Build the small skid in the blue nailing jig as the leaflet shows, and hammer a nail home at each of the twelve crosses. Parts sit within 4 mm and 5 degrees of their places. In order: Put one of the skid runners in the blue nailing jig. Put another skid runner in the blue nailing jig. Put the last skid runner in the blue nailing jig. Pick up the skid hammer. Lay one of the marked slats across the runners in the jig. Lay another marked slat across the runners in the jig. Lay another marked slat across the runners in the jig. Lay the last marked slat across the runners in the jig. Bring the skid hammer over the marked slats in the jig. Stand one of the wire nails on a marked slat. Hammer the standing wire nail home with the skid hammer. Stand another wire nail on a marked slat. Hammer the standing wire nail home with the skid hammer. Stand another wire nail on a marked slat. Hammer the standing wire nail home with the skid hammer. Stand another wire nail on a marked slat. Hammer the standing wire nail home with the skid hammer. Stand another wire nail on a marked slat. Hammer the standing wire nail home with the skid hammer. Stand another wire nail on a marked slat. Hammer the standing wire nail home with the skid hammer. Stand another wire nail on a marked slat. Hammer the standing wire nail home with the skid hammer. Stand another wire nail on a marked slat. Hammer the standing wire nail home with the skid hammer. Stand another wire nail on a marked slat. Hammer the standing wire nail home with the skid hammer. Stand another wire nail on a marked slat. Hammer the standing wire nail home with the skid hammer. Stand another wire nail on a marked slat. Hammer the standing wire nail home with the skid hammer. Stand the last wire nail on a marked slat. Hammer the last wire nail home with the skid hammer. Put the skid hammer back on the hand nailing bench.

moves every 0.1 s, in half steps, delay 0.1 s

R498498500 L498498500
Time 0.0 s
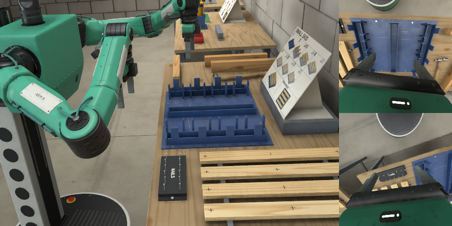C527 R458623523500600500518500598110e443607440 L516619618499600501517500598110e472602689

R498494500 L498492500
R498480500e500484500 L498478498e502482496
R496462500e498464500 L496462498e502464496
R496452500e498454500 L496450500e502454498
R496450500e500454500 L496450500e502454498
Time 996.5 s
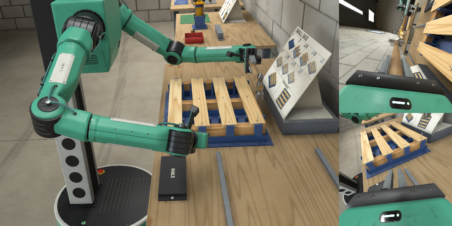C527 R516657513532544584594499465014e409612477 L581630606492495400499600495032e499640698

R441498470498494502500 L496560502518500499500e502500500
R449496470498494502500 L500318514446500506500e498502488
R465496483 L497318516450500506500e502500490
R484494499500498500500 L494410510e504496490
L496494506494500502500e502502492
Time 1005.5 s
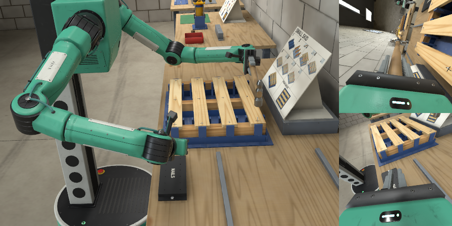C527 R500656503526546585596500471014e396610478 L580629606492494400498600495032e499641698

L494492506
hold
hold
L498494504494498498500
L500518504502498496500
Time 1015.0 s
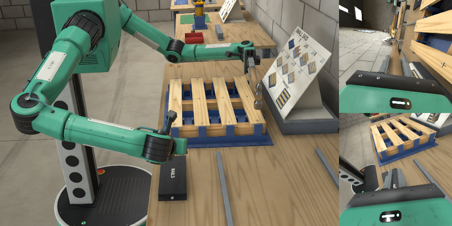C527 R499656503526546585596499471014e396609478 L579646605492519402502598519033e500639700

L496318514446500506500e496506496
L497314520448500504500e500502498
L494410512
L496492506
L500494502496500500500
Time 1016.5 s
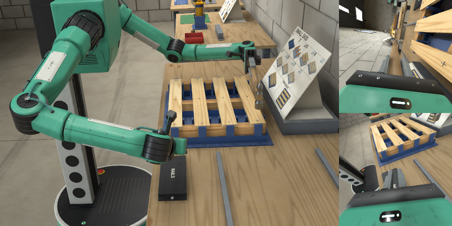C527 R499656504526546585596499471014e396610478 L580646605492519402502598518033e501638699

L499342518454500506500e494504504
L498466510498500500500e504494506
L496652496554500492500e512486494
L496554504514500500500
L499346516452500506500e496504502
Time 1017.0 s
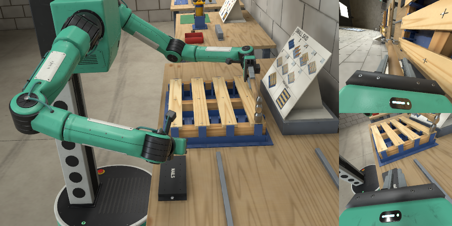C527 R499656504526546585596499471014e396609478 L580653605492526404503597525044e500638699

L498470508498500500500e504494508
L496654496554500494500e512486494
L494552504514500502500e500500498
L497320516446500506500e496506500
L497312520450500504500e502500502
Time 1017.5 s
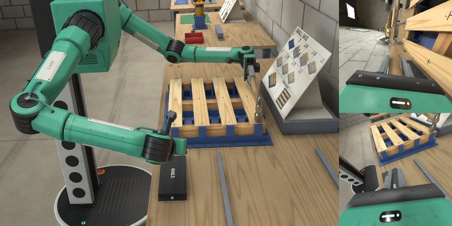C527 R499656503526546585596500471014e396609478 L580642606492513401501599513035e500639699

L494410512478502499500
hold
L500496502496500500500
hold
L494494500
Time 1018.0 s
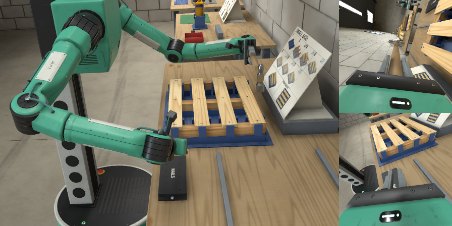C527 R499656503526546585596500471014e396610478 L580625608492499400500600499032e500638700

L490520496500500500500
L494650486542500497500
L499742484572500494500e508490488
L500552500514500500500e502496498
L495350516458500505500e496504506
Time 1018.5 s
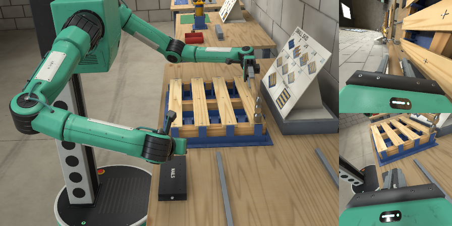C527 R499656504526546585596499471014e396610478 L579653605491522403503598522042e500639699

L498466508504500498500e508488512
L498654496556500492500e514482496
L498550506516498501500e502498500
L499344516456500506500e496504504
L500468508500500500500e506492508
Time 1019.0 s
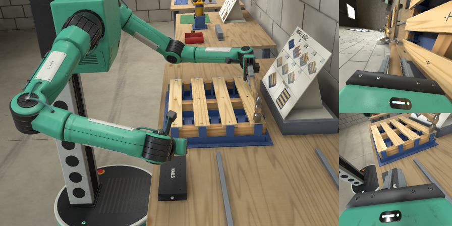C527 R499656503526546585596500471014e396609478 L579643606492513401501599513034e499639700

L498654494554500492500e514484492
L498556504516500499500e500498498
L497320518444500506500e496506500
L497312522450500504500
L494406514476500499500
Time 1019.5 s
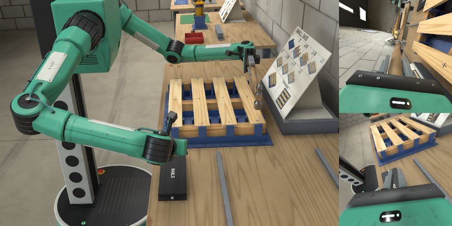C527 R500656503526546585596500471014e396610478 L579629607492501400500600501032e499640701

hold
hold
L500494498
L502520494502500500500
L501648484542500497500
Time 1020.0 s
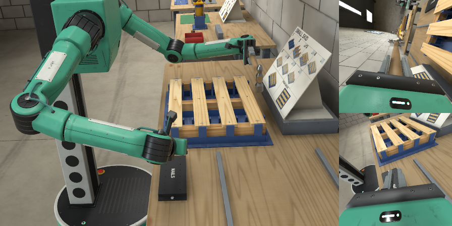C527 R499656503526546585596499471014e396609478 L580625608492500400501600500032e500639701

L499742484568500494500e510490486
L496556500510500500500
L495352516458500507500
L498466508504500500500
L498656494556500492500e514480498
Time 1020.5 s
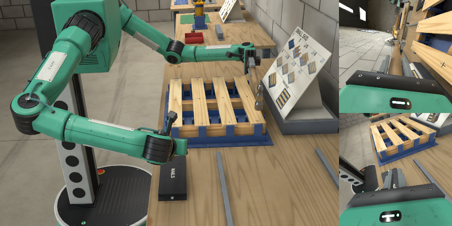C527 R500656503526546585596500471014e396610478 L580634607492506401501600506033e499640699

L498554504516500499500e504494506
L499344518454500506500e498504506
L496470508498500500500e502496508
L496656494554500492500
L496554504514500500500
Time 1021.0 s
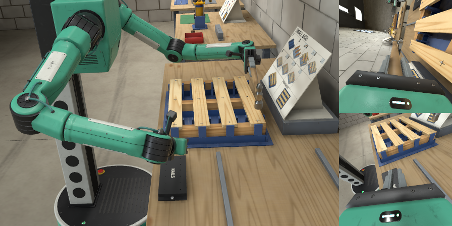C527 R499656504526546585596499471014e396609478 L579646606492519402502598519033e500638700

L499320518444500506500e496506502
L497314522448500506500e500498506
L494410514e502496496
hold
hold
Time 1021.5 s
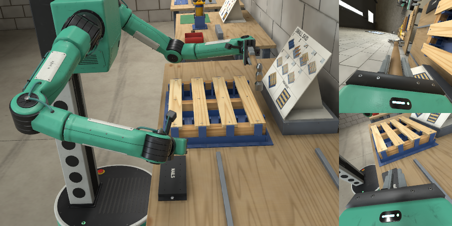C527 R499656504526546585596499471014e396609478 L579625608492498400500600498032e500639701

L498496502494500500500
L496494502492500500500
hold
L496494498490500502500
L496580488518500501500
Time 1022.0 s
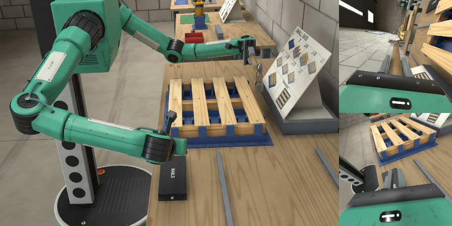C527 R499656504526546585596499471014e396609478 L580625608492498400500600498032e500639701

L497728478566500496500
L500672492550500496500
L496402510466500503500e500500506
L497374516464498503500e501500518
L498586502534498495500e512488502
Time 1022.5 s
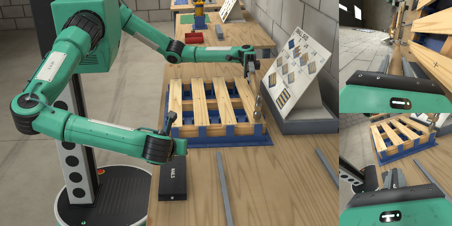C527 R500656503526546585596500471014e396609478 L580638606492508401499600508033e499639699

L498636496542500497500e508492492
L498406510468500503500e498504498
L498376514466500505500e498500506
L498590500538500497500e512484498
L496638496544500496500e508490494
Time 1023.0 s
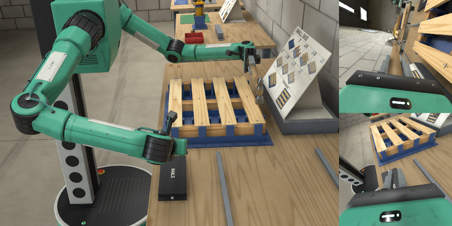C527 R499656503526546585596499471014e396609478 L580639606492510401500599510031e500639701

L498408512470500503500e498504500
L496378514468500503500e498502506
L498592500538500495500e512486498
L498638496544500496500e508490492
L498406512470500503500
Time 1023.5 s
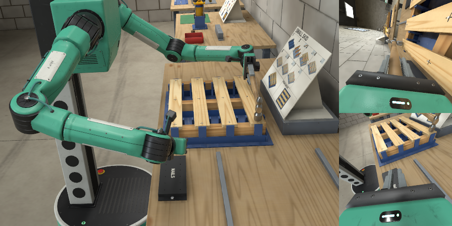C527 R499656504526546585596499471014e396609478 L579652606492524403501597524041e500638701

L497294520440500506500
L495358518462500501500
L494456508
hold
hold
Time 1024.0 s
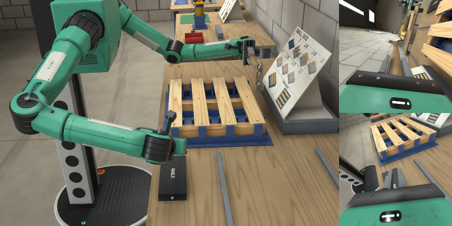C527 R499656504526546585596499471014e396609478 L579625609492497400499600497032e499640700

hold
L492492502
L488518500500500500500
L494650488542500497500
L499740484570500496500e514484496
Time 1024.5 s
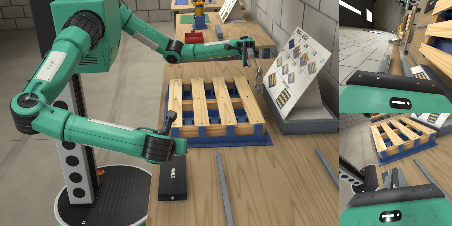C527 R499656504526546585596499471014e396609478 L579631608492504400499600504032e499640701

L500552500512500500500e508492502
L497348518458500505500e500500508
L498464506504500500500e510488510
L500654492558500494500e516480493
L500556504516498499500e506498498
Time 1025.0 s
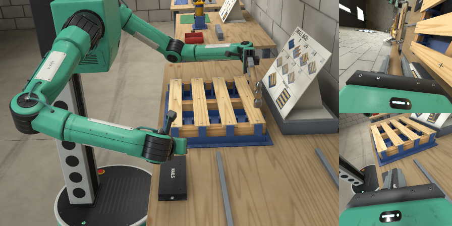C527 R499656504526546585596499471014e396609478 L578646606492518402500598518032e500639701

L499342518452500504500e496504504
L498468508498500500500e504494506
L500654492554500494500e514482490
L498554502516500501500e502498496
L497316518444500504500e496506500
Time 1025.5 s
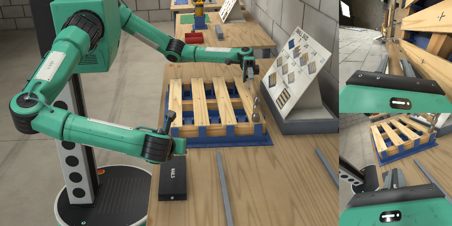C527 R499656504526546585596499471014e396609478 L579653606492524403501597524043e500638701

L495314522454500504500e498502502
L494408514
hold
hold
L506496506494500498500
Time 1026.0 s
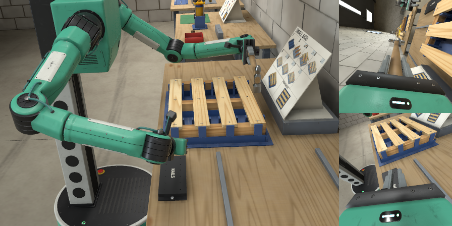C527 R499656504526546585596499471014e396609478 L579625609492500400499600500032e500639702

L510518506500500496500
L508648492540498495500
L499742484568498492500
L496552498512500500500e500500498
L495348516458500507500e500500510
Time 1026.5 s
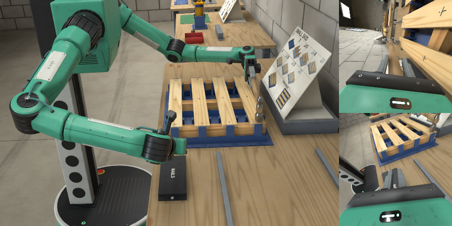C527 R499656504526546585596499471014e396609478 L580653607492523403503597522042e500638699

L498464508502500500500e508488512
L494656492556500492500e512484494
L496554502516500499500
L499318518444500506500
L497310522448500504500
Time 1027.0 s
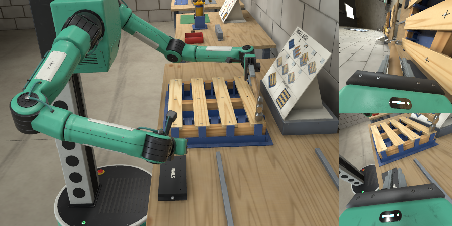C527 R499656503526546585596500471014e396609478 L581643608492514401501599514035e500638700

L494406512476500499500
hold
hold
L498494502494500500500
hold
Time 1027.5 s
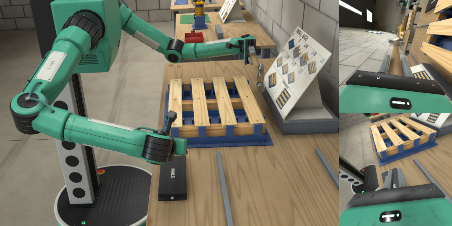C527 R499656503526546585596500471014e396609478 L581625609492499400500600499032e500639701

L492494502490500502500
L488494500e498504502
L490578492518500499500e502500508
L495728482568500496500
L500672492550500498500
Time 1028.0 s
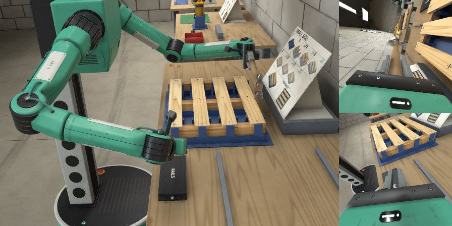C527 R499656504526546585596499471014e396609478 L579639608492513401500599513032e499639702

L496400508466500503500
L494374512464500503500
L498590498534500495500e514482502
L500636496542500497500e512484498
L500402514470500503500
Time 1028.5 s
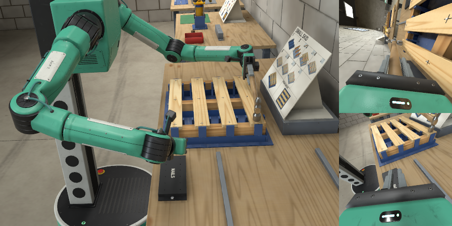C527 R499656504526546585596499471014e396609478 L579652606492524403501597524042e500639701

L495292522440500506500
L495356518462500501500
L494456508
hold
hold
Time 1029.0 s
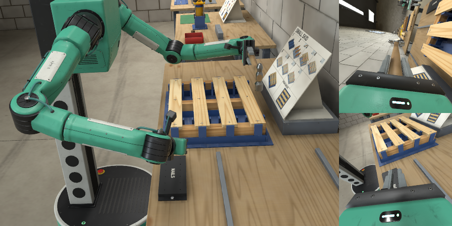C527 R499656504526546585596499471014e396609478 L579625609492497400499600498032e499640701

hold
L498646488542500497500
L499754480574500493500e514484494
L498570498518500499500e506494504
L497344518456500506500e498502508
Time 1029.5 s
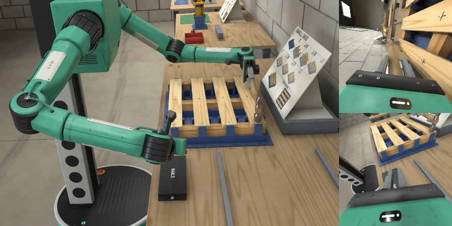C527 R499656504526546585596499471014e396609478 L579653606492522403501597522042e500639700

L496466508502500500500e506492508
L498654492556500494500
L498556502516500501500
L499342516452500504500
L498470508498500500500e506492510
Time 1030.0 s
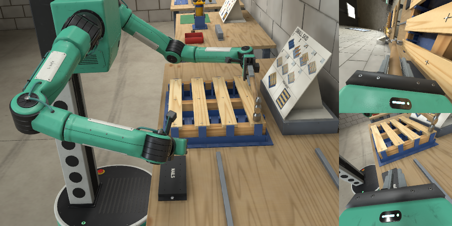C527 R499656503526546585596500471014e396609478 L579643607492514401499599514034e499639700

L498654494552500494500e516480497
L498554504514500500500e504496500
L497316518444500506500e496506500
L495310522450500504500e500500502
L494408514476500499500e502496496
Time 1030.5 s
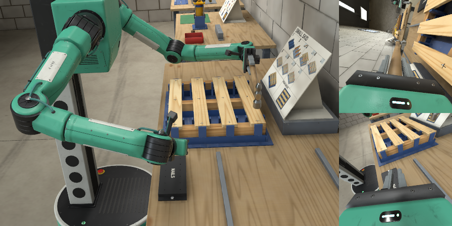C527 R500656503526546585596500471014e396609478 L579629608492500400498600500032e499639702

L496494506e500502494
Le502500492
hold
hold
L500492500
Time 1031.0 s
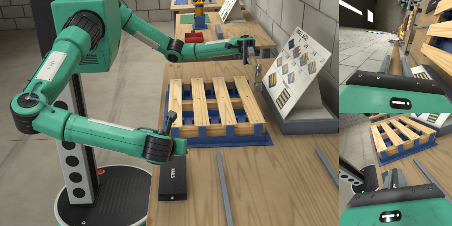C527 R499656503526546585596499471014e396609478 L579625609492499400499600499032e500639702

L504520496500500500500
L503650484542500497500
L501742482572500494500
L498554500512500500500
L493350516456500508500e498504510
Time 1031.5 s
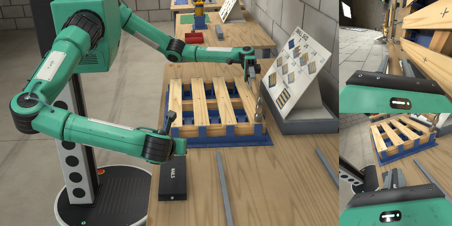C527 R499656504526546585596499471014e396609478 L580653606492523403501597523042e500638699

L496466506502500500500e511488518
L498652492556500492500e516480495
L498554502516500499500e502498498
L499344516454500506500e498502504
L496470506500500500500e504494506
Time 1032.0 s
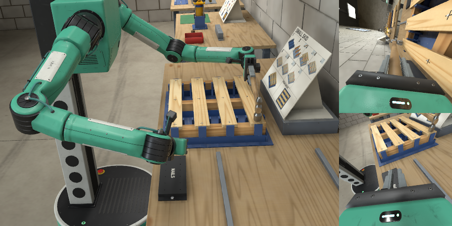C527 R499656503526546585596500471014e396609478 L580643607492513401500599513034e500638700

L496654492554500492500e512486488
L496554502514500500500
L497318518444500506500
L497314522452500506500
L494408514
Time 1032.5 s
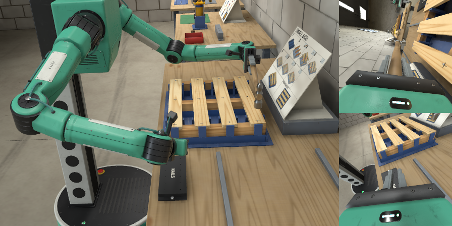C527 R500656503526546585596500471014e396609478 L580629608492501400498600501032e499639700

hold
hold
L498494502494500500500
L496494502492500500500
L496578494516500497500
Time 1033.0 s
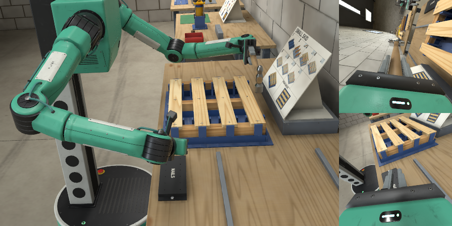C527 R499656503526546585596499471014e396609478 L580625608492501400498600501032e500638701

L499728480564500494500e510488490
L500670490546500496500e508490496
L496404512464500503500
L496374514466500503500
L498590498536500495500
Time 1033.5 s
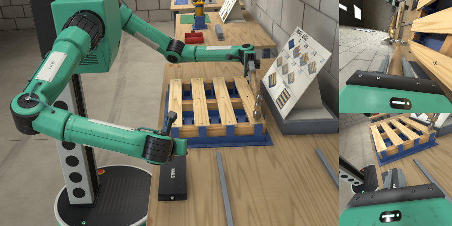C527 R500656503526546585596500471014e396609478 L580637607492509401499600509033e500639700

L498636494542500497500
L496406508470500503500e500500504
L496378512468500503500e500496514
L498590498536500497500
L498638494544500496500
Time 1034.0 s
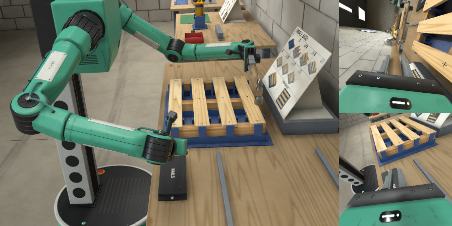C527 R499656503526546585596499471014e396609478 L580639607492512401501599512031e500638701

L498406510468500503500
L495294522440500506500
L493360520e504494508
L494456508e506492504
hold
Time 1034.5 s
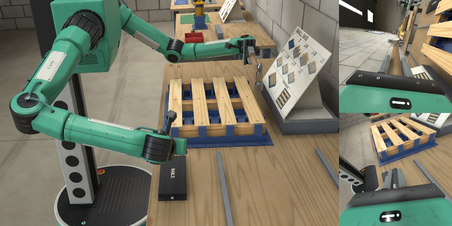C527 R499656504526546585596499471014e396609478 L579625608492499400499600499032e500639701

L500494502
L498496502492500500500
L496494504
L496494504490500500500
L496518502500500500500
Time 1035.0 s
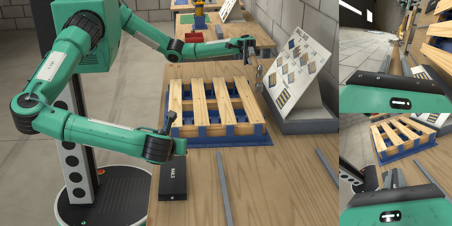C527 R499656503526546585596499471014e396609478 L579625609492499400499600499032e500639701

L500650488542500497500
L501740484570498494500
L498550498510498500500e504496502
L492348514460500505500e498500512
L498462508506500498500e508490510
